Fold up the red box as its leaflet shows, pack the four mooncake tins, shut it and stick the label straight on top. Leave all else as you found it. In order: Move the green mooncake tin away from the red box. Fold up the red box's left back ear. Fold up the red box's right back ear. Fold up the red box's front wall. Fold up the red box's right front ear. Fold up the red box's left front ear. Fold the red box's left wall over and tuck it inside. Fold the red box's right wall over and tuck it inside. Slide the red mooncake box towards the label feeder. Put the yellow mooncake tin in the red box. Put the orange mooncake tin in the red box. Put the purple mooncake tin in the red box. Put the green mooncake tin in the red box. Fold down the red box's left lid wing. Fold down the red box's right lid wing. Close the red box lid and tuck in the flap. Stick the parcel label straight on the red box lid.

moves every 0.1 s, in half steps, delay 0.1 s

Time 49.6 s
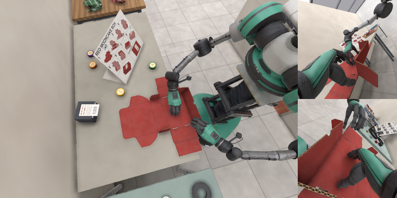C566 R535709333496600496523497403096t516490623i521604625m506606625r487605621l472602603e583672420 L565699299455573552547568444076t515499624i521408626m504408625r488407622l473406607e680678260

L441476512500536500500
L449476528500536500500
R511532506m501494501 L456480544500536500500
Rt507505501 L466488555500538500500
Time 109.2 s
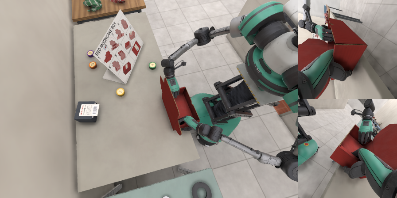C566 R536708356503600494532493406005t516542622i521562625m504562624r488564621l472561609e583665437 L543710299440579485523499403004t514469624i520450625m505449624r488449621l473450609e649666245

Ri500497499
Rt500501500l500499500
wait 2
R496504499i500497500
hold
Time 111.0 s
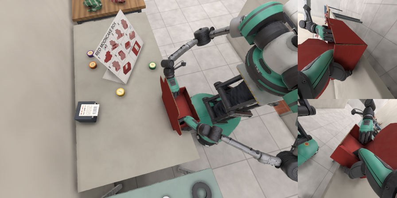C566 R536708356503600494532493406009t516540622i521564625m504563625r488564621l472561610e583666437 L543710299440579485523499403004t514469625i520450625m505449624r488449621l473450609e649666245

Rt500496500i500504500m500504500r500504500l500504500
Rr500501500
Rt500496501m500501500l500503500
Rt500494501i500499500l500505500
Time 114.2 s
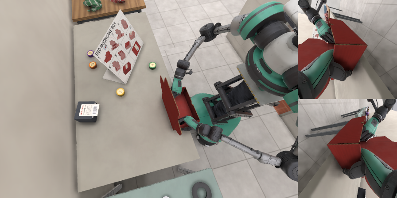C566 R527707351439577482527500404004t515534624i520553625m504554624r487553622l472553609e595669450 L543710299440579485523499403004t514468624i520449625m505449624r488449621l473450609e649666246

Rt503524491r500496498
Rl500498499
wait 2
R496514505504500498500 L503520500
R493496502 L502506501500500497500
R473488496503500497500t503522492i500488495 L494492501501500496500t503477492i500509496
R452482489 L487482497
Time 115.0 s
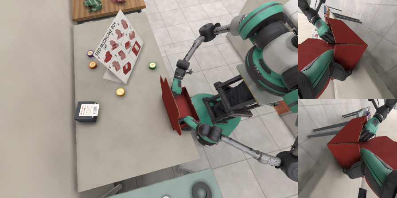C566 R527707351440579484528502404004t515535624i520554626m504554625r487553622l472553609e595669450 L543709299441579484523498403004t514468624i520449625m505449625r488449621l473450609e649666245

R439486484 L468482492t502482494i500509496m500504498l499500500
R436496484i500490496m500496498l500499500 L456492487t501481493i499511495
R454502491t503522492 L447498486t501480493m500505497
L449500487
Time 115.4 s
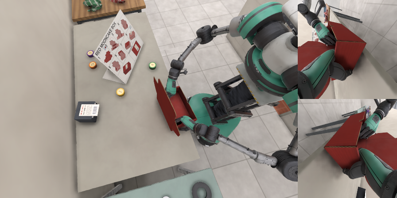C566 R517704348440579484528502404005t515534625i521553625m504554625r487554622l472554609e588668443 L538706298442580484524497403004t515467624i521447625m505448625r488449621l473450609e644666247

R496504502t502522492 L468500492
hold
Rt501519493i499491496m501497498r501497499l499499500
Rt500516495i499493497m501498499r501498499
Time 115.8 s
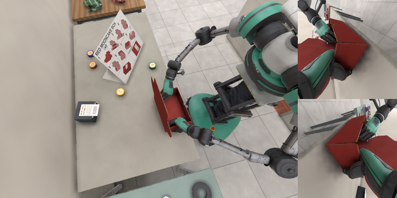C566 R514704348440579484528502404005t516534625i522553626m504554625r487553622l473553609e587668442 L531706296442580485523498403004t515467624i520447625m505448625r488448621l472449609e639667249

Rt500517494i499492497
Rt501519493i499491496m500497499
Rt501521492i499490496m500496498l500499500
R504504501t501522492i499489496 L502502501
Rl500498500 Lt501481493l502501500
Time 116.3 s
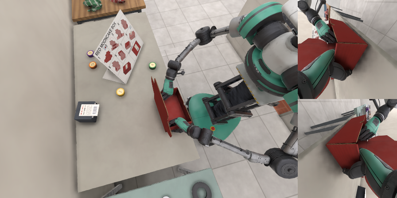C566 R514704348440579484528502404005t516534625i522554625m504554625r488554622l472553609e587668442 L531706296442580485523498403004t515467624i520447625m505448625r488448621l472449609e639667249

hold
Rt500517494i499491496m500497499
hold
Rt500519493
R502502501t501522491i498489495m500496498 B501500500
Rt501522492 B504502500
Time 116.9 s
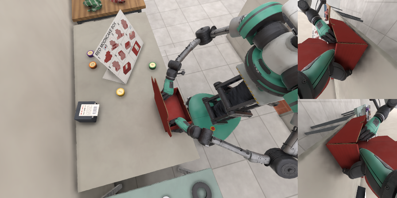C566 R514704348440579484528502404005t516534625i522554625m504554625r488553622l472552610e588668442 L531706296442580485523498403004t515467624i520448625m505448625r488448621l473449609e639667249

Lt500481493l500501499 B510504499
Rt501521492i500489496 B517507499
B524509498
B530511498
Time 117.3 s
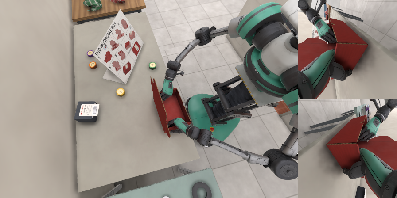C566 R512704347440578484528502404004t515535624i520554625m504554625r488553622l472552610e585668440 L528705294442580485522498403004t514467624i520448625m505448625r488448621l473449609e636667247

B534512497
B537513498
B539514497
B541515497
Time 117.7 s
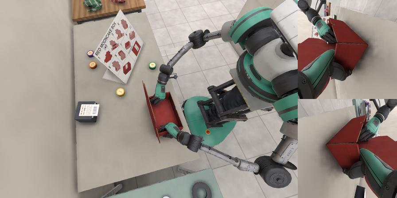C566 R499704340440579485527502404004t515534625i521554626m504554625r488553622l472552610e574668433 L515706287442580485522498402004t514467624i520448625m505448625r488448621l473449609e623667239

B542516497
B541516497
Rl501498499 B539515497
B536513497
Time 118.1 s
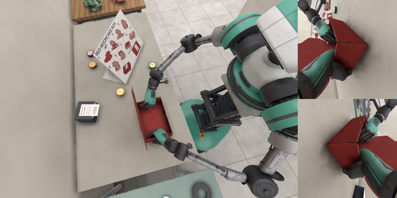C566 R484704331440579485526502403004t515534625i521554626m504554625r488553622l472552610e559668424 L500706279442580486521498402004t514467624i520448625m505448625r488448621l473449609e607667230

L503500503 B532511498
B527510498
B522508499
B516506499
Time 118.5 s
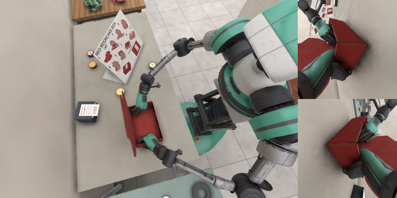C566 R472705325440579486525502403004t515534625i521554626m504554625r488553622l473552610e548668417 L487706272442580486520498402004t514467624i520448625m505448625r488448621l473449609e594667223

B510504499
Ll499500500
hold
hold
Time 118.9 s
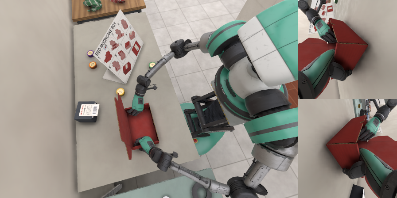C566 R467705323440579486525502403004t515534625i521554626m504554625r488553622l473552610e544668415 L483706270442580486520498402004t514467624i520448625m505448625r488448621l472449609e590667220

Lr500503499l501501500
hold
hold
hold
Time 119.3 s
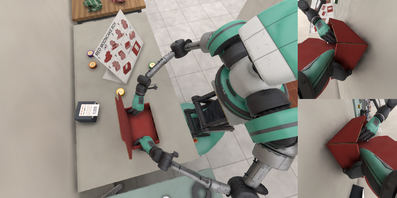C566 R468704323440579486525502403004t515534625i521554626m504554625r488553622l473552610e544668415 L483706270442580486520498402004t514467624i520448625m505448625r487448621l472449609e590667220

hold
R502512501 L502512501
R500524500 L500526500
R500532500 L500534500
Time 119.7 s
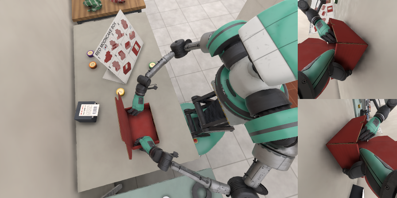C566 R468705323440579486525502403004t515534625i521554626m504554625r488553622l473552610e544668415 L483706270442580486520498402004t514467624i520448625m505448625r487448621l473449609e590667220

R500530500500500500500t500516495i499492497m500497499r500499500 L501530498t500486496i500508497m500504498
R502526501t500506498i500498499m500499500l500499500 L501522498t500495499i500502499m500501500r500501500
Rt501500500i500501500m500501500r500501500l500501500 Lt500501500i500499500m500499500r500499500l500499500
Rt501499500i501503500m500502500r500502500 L501522498i500498500m500498500r500498500l500498500
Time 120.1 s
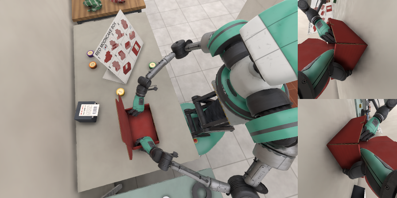C566 R468707323439578485525501403005t514533625i520553625m504554625r487554622l472552610e544669414 L483710270441580487520499402005t514468624i520448625m505448625r487449621l472449609e590668221

Rt501499500i501504501m500503500r500503500l501503500 L501522498t500501500i500497501m500497500r500497500l500497500
Rt501499499i501505501m500503500r500503500l501503500 Lt501501500i500496501m500497500r500497500l500497500
Rt500496499i501511501m500506500r500507500l500507500 Lt501504499i500490501m500493500r500493500l500494500
Rt500493499i501517501m500509500r500509500l500510500 Lt501508500i501483501m500489501r500488500l500489500
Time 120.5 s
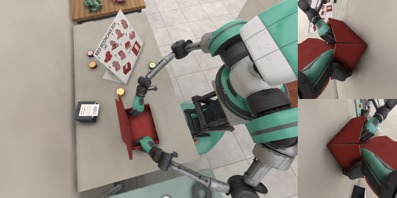C566 R468707322439578485525501403009t515531625i520553624m504556625r487556622l473555610e544669414 L483710270441580487520499402009t514470625i520448624m505445625r487446621l473446609e590668221

Rt500495500i501519502m500508501r500509500 Lt501505500i502481501r500490500
Rt500499500i501520502l501507500 Lt501500500i502481501r500493500l500492500
Ri501518503l500506500 Lt500497500i502484502l500494500
Rt500502500i501518503m500501500 Li502486502
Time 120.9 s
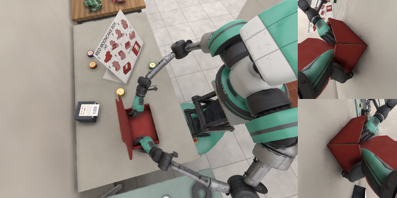C566 R468708323440578486525502403023t515525624i520561623m504565625r487566622l473565610e544669414 L483710270442580487521499402025t515476624i520437623m505435626r487435621l472436609e590668221

Li502488503
Ri502516503
Ri502515503 Li502489503
Ri502515504 Li502489503
Ri503515504 Li503489504
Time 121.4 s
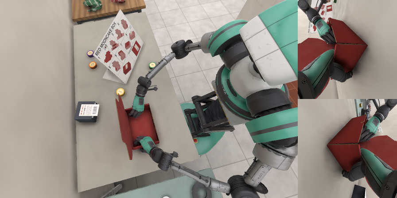C566 R468708323439578486524502403024t515527624i520566623m504566625r487567622l472569610e544669414 L483710270442580487521499402024t515473624i521433624m505434626r487434621l472432609e590668221

hold
R507500501t500495500i503521502m500505500r500505500l500505500 L506500499t500505500i503483503m499494500r500495500l500495500
R521460506i503522502 L519460502i502481502
R531418510501500498500 L529418506i502484500
